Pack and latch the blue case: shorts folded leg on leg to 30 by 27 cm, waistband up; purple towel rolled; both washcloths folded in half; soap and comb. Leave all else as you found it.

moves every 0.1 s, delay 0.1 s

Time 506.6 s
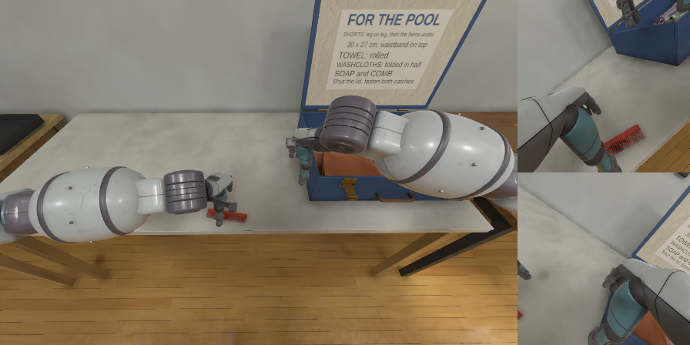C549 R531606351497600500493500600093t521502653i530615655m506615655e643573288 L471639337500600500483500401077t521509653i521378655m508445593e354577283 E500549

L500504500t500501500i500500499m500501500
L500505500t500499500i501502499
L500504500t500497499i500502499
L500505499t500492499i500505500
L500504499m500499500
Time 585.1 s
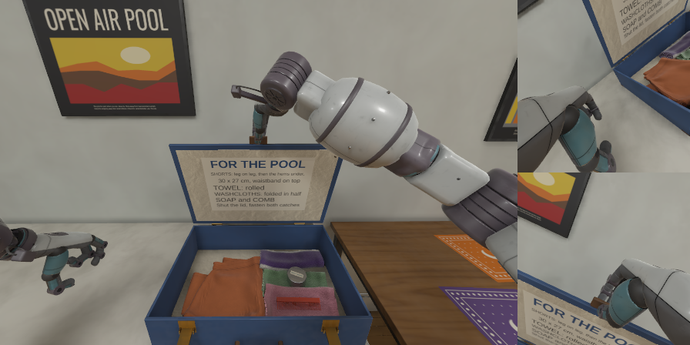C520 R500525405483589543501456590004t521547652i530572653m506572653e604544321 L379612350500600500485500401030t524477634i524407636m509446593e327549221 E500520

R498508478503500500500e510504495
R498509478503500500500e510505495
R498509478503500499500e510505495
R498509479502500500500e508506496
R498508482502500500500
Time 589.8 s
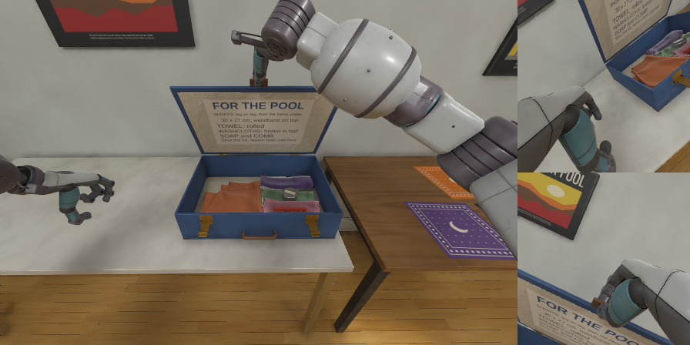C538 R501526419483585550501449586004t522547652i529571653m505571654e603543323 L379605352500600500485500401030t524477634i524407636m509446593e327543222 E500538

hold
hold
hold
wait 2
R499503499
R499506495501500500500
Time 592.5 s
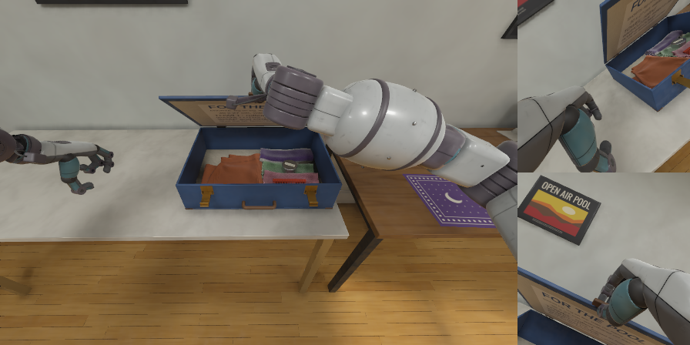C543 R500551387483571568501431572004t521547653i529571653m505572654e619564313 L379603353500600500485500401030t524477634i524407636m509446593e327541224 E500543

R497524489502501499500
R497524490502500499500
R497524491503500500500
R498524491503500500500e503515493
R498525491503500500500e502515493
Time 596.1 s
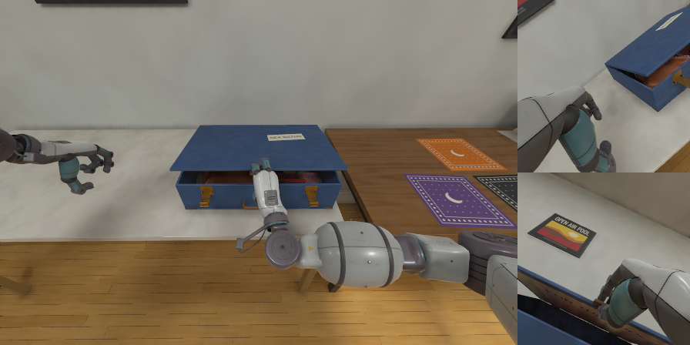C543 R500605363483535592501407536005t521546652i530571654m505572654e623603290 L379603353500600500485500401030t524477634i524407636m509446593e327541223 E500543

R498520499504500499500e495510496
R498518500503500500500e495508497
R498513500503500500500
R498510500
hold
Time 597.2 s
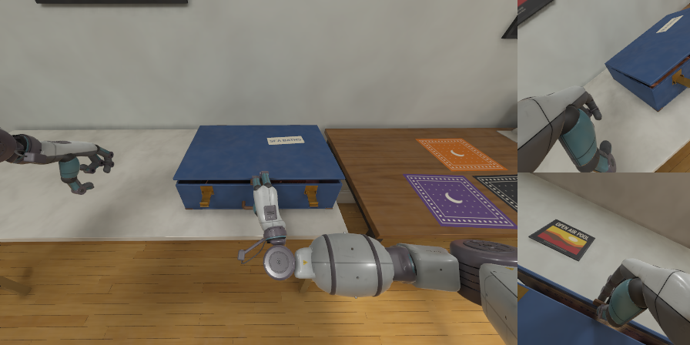C543 R500615362483528595500404529005t521546653i529571654m505572654e621607288 L379604353500600500485500401030t524477634i524407636m509446593e327541223 E500543

R498504501
R498505501501500500500
R498507501
R498507501501500499500
R498507501501500499500
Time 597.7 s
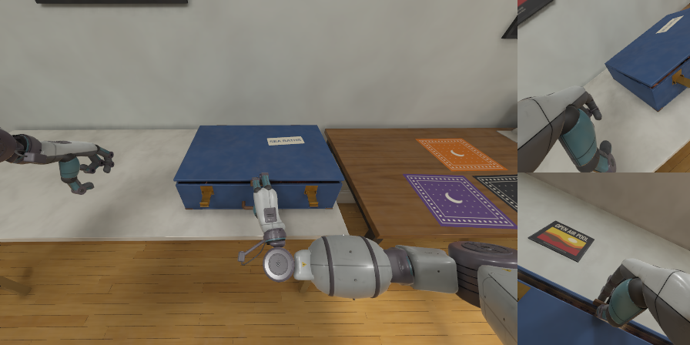C543 R500617362483526595501404527005t521546653i529571654m505572654e621609287 L379604353500600500485500401030t524477634i524407636m509446593e327541223 E500543

R498507501502500500500
R498508501
R498507501501500500500
R498505501
R498503501501500499500e497500504
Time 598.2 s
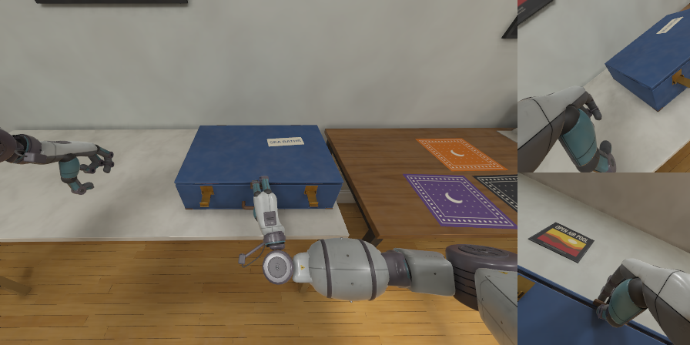C543 R500620362483524596501403524005t521546653i529571654m505572654e620610286 L379604353500600500485500401030t524477634i524407636m509446593e327541223 E500543

R498502501e497499504
hold
hold
hold
hold
Lt517491504i500491503m500499507
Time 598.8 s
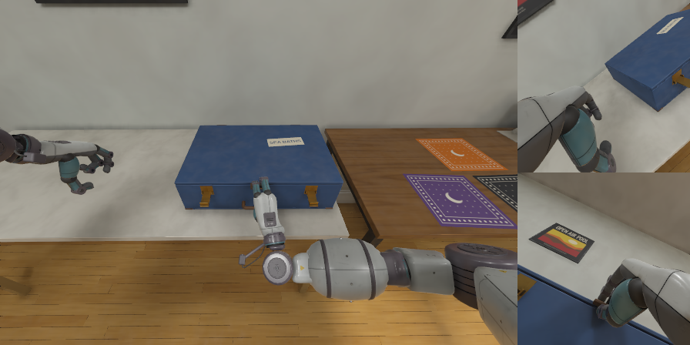C543 R500620362483523596500403523005t521546653i529571654m505572654e620610287 L379603353500600500485500401030t524477634i524407636m509446593e327541223 E500543

Lt547468500i501466509m498486538
Lt561443486i506435497m496434561
Lt546426466i509435485m498381535
Lt508425456i510457480m500381493
Lt486447466i508483488
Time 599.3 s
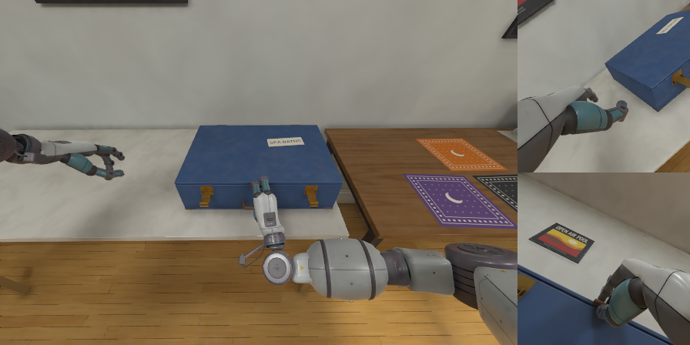C543 R500620362483523596500403523005t521546653i529571654m505572654e620610287 L379603353500600500485500401045t592412617i531337632m505356655e327541223 E500543

Lt493477480i505492493m501486490
Lt495497499i498507508m500508507
Rt504512496m500498500 Lt496519513i489545529m499557525
Lt483535519i488587534m500608500
Lt469550511i494598518m502610461
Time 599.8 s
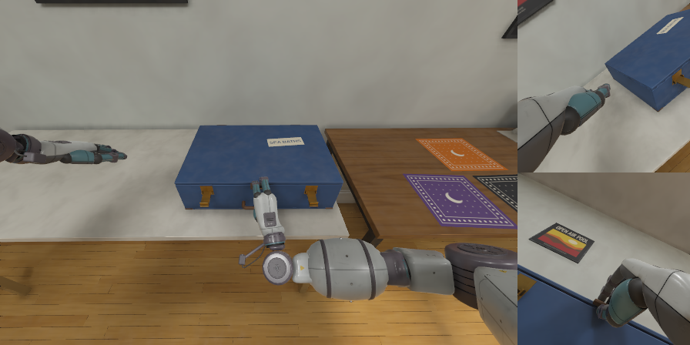C543 R500620362483523596500403523005t521546653i529571654m505572654e620610287 L379603353500600500485500401012t576385602i529353645m505351652e327541223 E500543

Lt460552496i499567502m503570442
Lt468536491i501529496
Lt483519494i500508498
Lt493504496m500501493
Rt505515495i500496499m501497499 Lt496503498i501506499
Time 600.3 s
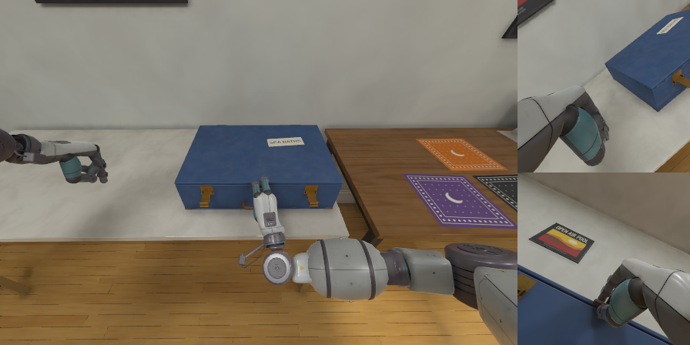C543 R500620362483523596500403523005t521546653i529571654m505572654e620610287 L379603353500600500485500401000t533443601i525435655m508446597e327541223 E500543

Rt506523490i500490496m501493497 L502501499502500500500
Rt506528488i500487495m501492497 L504502497505501499500t498502499
Rt506528488i500486495m500491497 L508504494509501498500
R498501501 L511506493511501498500
Rt506528488 L515508492513502497500
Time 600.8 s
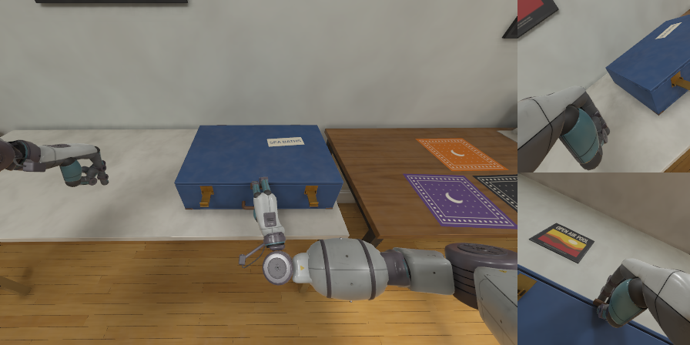C543 R500620362483523596500403523003t521547652i530570654m505571654e620610287 L381604352501600509484509402000t530446600i526440654m508446593e327540220 E500543

L517509492514502497500
L519511491515502497500
R498502501 L521511492515502496500
L520512492514502496500
L519512493513502497500
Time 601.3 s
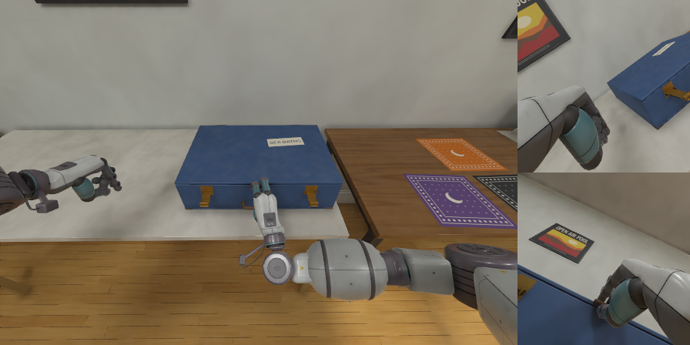C543 R500621362483523596500403523003t521547652i530570654m505571654e620610287 L391609349507594532482533407000t530446600i526440654m508446593e327536212 E500543

L519511494512502498500
R498501501500500500500 L519510495512502498500
R498502501 L519510495512502498500e499514501
L519511495512502497500
L521512496512502497500
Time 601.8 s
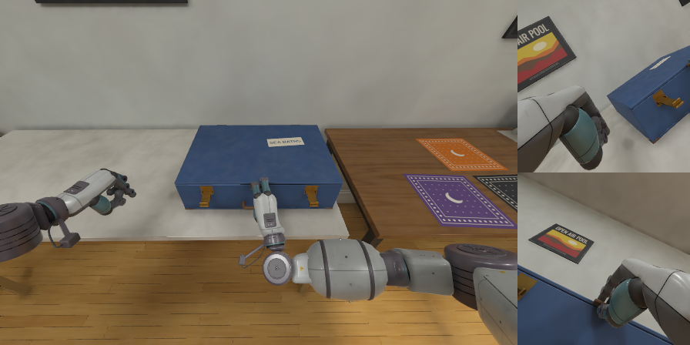C543 R500621362483522596500403523003t521547652i530570654m505571654e620610286 L401614346512585551481552417000t530446600i526440654m508446593e327540210 E500543

L522514495512502497500
R498502501 L525515495514502497500
L529516495515502497500
R498503501 L534519495515502496500
L537522495515501496500
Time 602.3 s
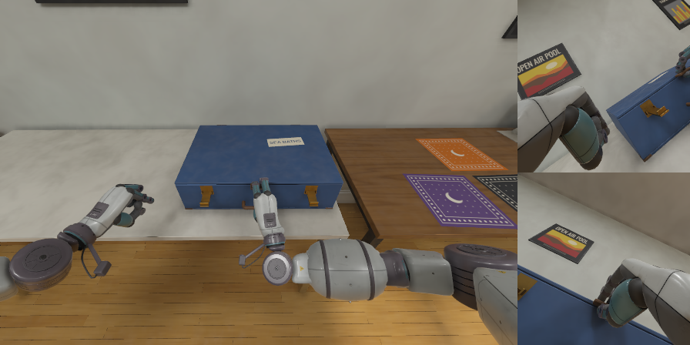C543 R500621362483522596500403522003t521547652i530570654m505571654e620610287 L414620344518571568482570431000t530446600i526440654m508446593e327545218 E500543

R498503501500500500500 L540524495515501496500e509525558
L541525495515501496500e514531562
R498504501 L542525496515501496500e519536563
L541527496515501496500e523541560
L539525497515501496500e527544554
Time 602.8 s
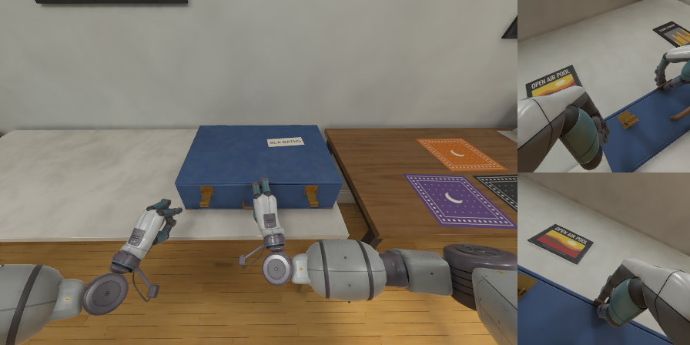C543 R500621362483521596501402522003t521547652i530570654m505572655e619611287 L435632342524549584487587452000t530446600i526440654m508446593e332559246 E500543

R498504501 L536522499514501496500e528542546
Rm501490495 L530517502511501497500e526536536
L523512507508500498500e522527527
R498504501 L515509512505500499500e516517520
R498504501 L509504514
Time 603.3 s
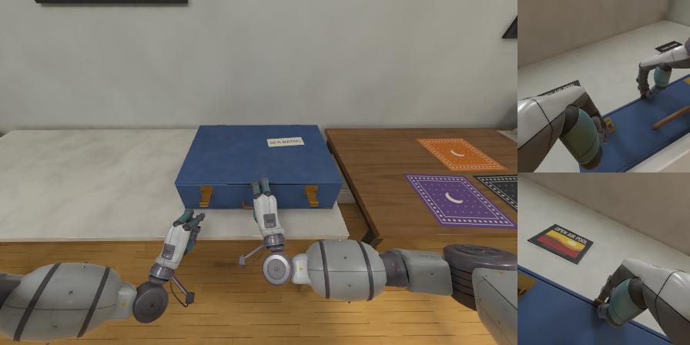C543 R500621362483521596501402522003t521548652i530571654m505572654e619611287 L450640343527530591491595471000t530446600i526440654m508446593e345578268 E500543

L504503509
hold
hold
L499499500500500499500
hold
hold
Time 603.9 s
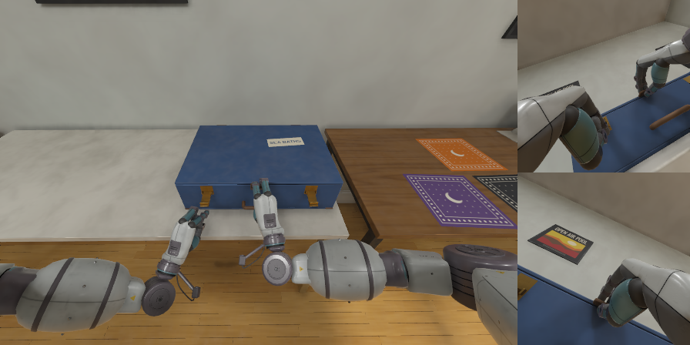C543 R500621362483521596501402521003t521548652i530571654m505572654e619611287 L452641346527529592492596472000t530446600i526440654m508446593e347580271 E500543

L500500503
L499500507501500500500
L499499510
L499499511502500500500
L499497510502500499500
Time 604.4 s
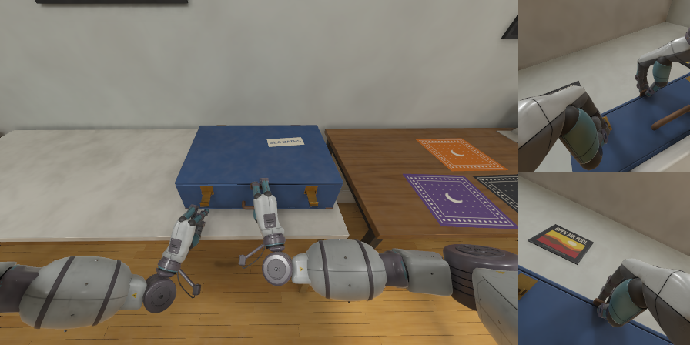C543 R500621362483521596501402522003t521548652i530571654m505572654e619611287 L452640349528528592492596473000t530446600i526440654m508446593e348580272 E500543

L499496508503500499500
L499494504503500499500
L499493502504500499500
L499490501504500499500
L499489501505500499500
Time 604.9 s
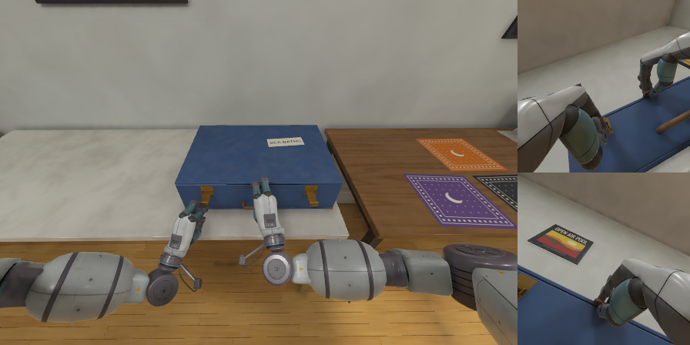C543 R500621362483521596501402521003t521548652i530571654m505572654e619611287 L452638351528523593493597478000t530446600i526441653m508446593e349581273 E500543

L499489502505499498500e501498504
L499490501504500498500
L500489501504500498500i499499500
L500489501504500499500
L500489502505500499500
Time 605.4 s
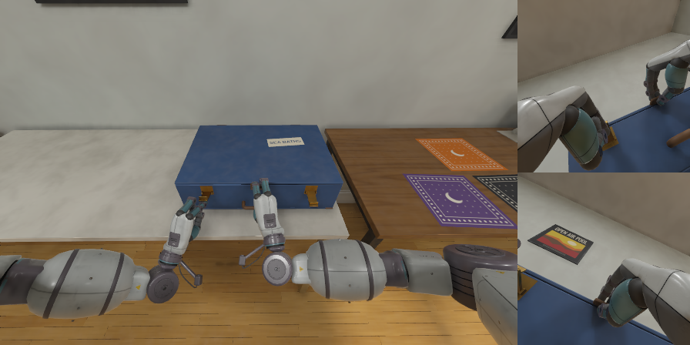C543 R500621362483521596501402522003t521548652i530571654m505572654e619611286 L452632352529515595496599485000t530446600i526441654m508446593e349580274 E500543

L499489504504500499500i499498501
L499490506504500499500
L499490507504500499500
L500492508504500498500i500499500
L500493508503500498500
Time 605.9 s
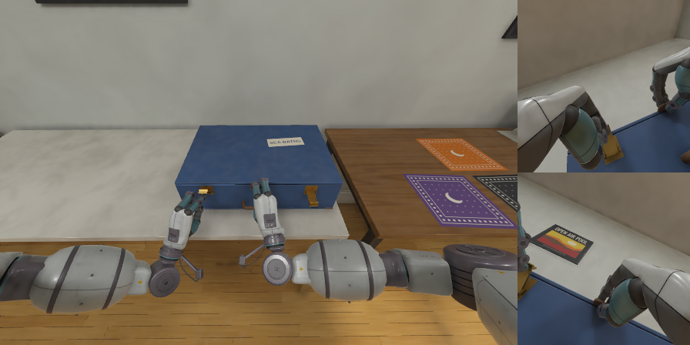C543 R500621362483521596501402521003t521548652i530571654m505572654e619611287 L452626354529508595497600492000t530445600i526441654m508446593e349580274 E500543

L500495507503500499500
L500496506i499496502
Li499495502e502498505
hold
hold
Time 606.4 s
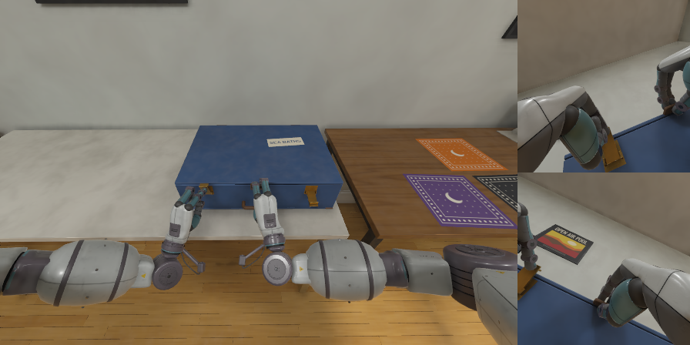C543 R500621362483521596501402521003t521548652i530571654m505572654e619611287 L452623357529504596499600496000t530445600i525438654m508446593e350580276 E500543

Li500502499
Li500503499
L499501501i500503499
hold
L499500502i500501500
Rt506526489i500485494 L499499503
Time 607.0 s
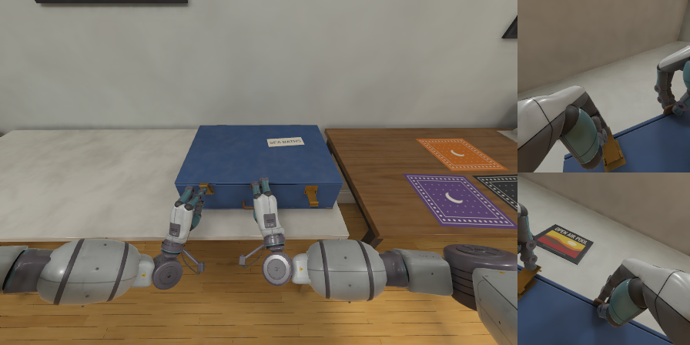C543 R500621362483521596501402522003t521548652i530571654m505572654e619611287 L452623357529504596499600496000t530445600i526440654m508446593e350579277 E500543

L499499505
L500500505
L500500505
L500500505
L499500506
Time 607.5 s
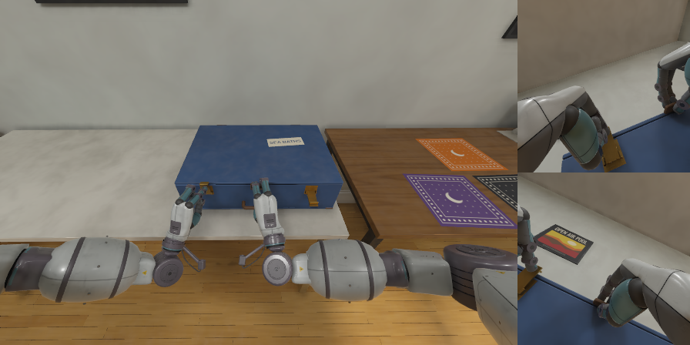C543 R500621362483521596501402522003t521548652i530571654m505572654e619611287 L452623359529504596499600496000t530446600i526440654m508446593e351579277 E500543

L499500505
L499500505
hold
L499501505
hold
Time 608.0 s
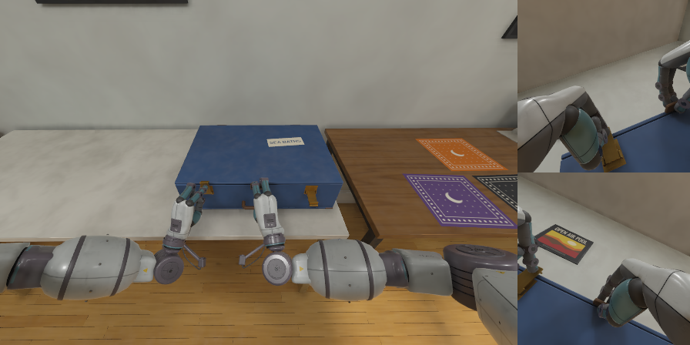C543 R500621362483521596501402521003t521548652i531571654m505572654e619611287 L452623360529504596499600497000t530446600i526441653m508446593e351579278 E500543

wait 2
L499501505
L499501506
L499500507
L499500508
L499501509
L500501509i500498501
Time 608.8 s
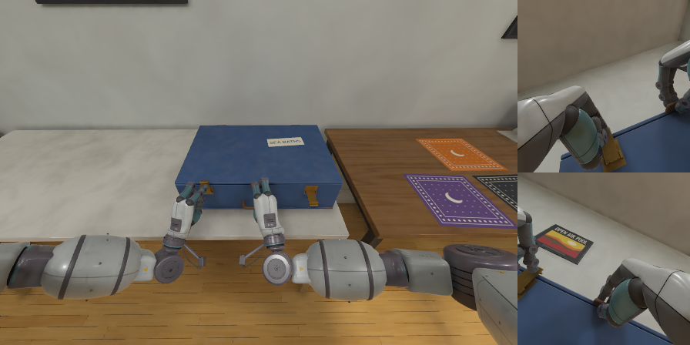C543 R500621362483521596501402521003t521548652i531571654m505572654e619611287 L452622361529504596499600497000t530446600i526442653m508446593e351579278 E500543

L500501508
L500501508
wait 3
L501501508i499497501
R498505499 L501501509
L501501510
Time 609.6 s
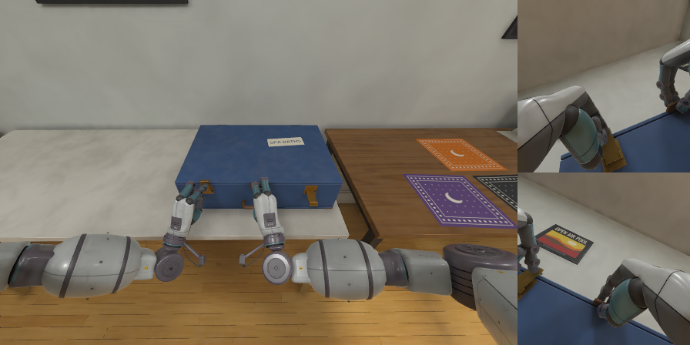C543 R500621362483521596501402521003t522548652i531571654m505572654e619611287 L452622362529503596499600497000t530446600i526442653m508446593e351579278 E500543

R499505498 L501502510i499495501
R499505497 L501501510
R499505496 L501501510i499496501
Li498492503
R499505496i498484493m501488495 Li498491503
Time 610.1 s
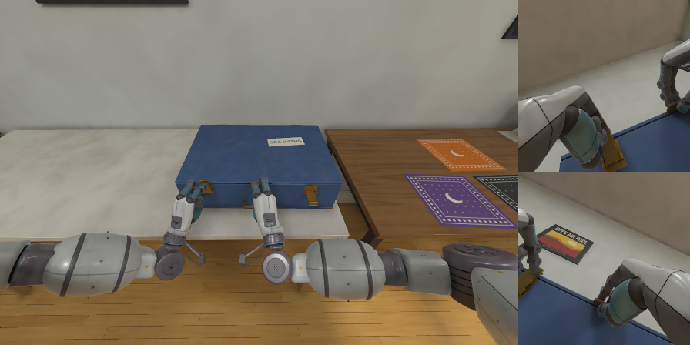C543 R500621363483521596501402521003t522548652i531571654m505573655e619611287 L452622363529503596499600497000t530445600i526442652m508446593e351579278 E500543

Li498493503
Li499494502
Li499495502
L501501510
R500504497t503513496i500491497m501493497 L501501508
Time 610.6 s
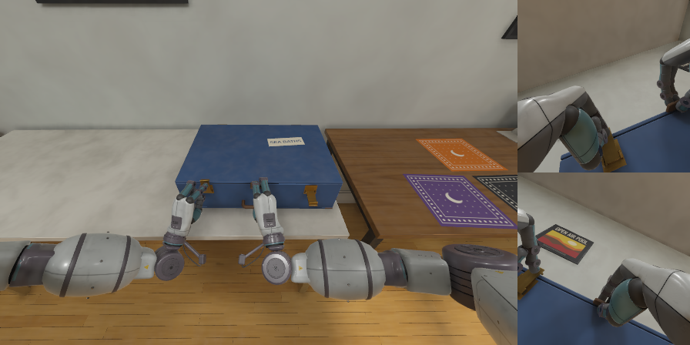C543 R500621363483521596501402521003t521549652i528572654m505573655e619611287 L452622363529504596499600496000t530446600i526442653m508446593e351579278 E500543

R500503498t500499500i500499500m500499500 L501501505i499494502
R500502499i500501500m500501500 L501501502
R500501500 L501501499e501499502
Ri500499499m500499499 L501500496i499494502e501499501
L501500493i499496501e500499499
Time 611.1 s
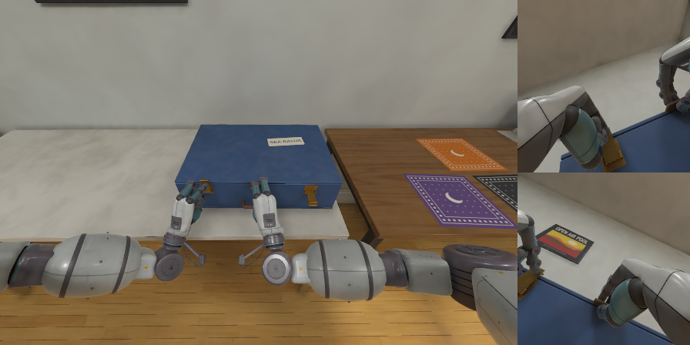C543 R499621362483522596501402522008t521547652i528574655m505575655e619611286 L452622362529504596499600496000t530445600i526439654m508446593e351579278 E500543

Rt500497500i500503500m500503500 L500499491i500501500
Rt500495500i500505500m500505500 L500499492i501504499
L500497493
Rt500493500i500505500m500504499 L501496495
R500500499i501503500m500501499 L501494495
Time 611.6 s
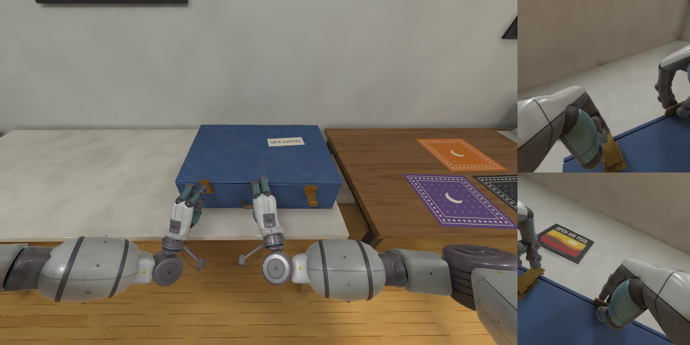C543 R499622362483522596500403522015t521543652i528578654m505579655e619611287 L452622358529504596499600496000t530445600i526439654m508446593e350579277 E500543

R500500498t500493501i501504501m500502500 L502493496
Ri501502500 L501494497
Ri501501500
R500500500
L500500500
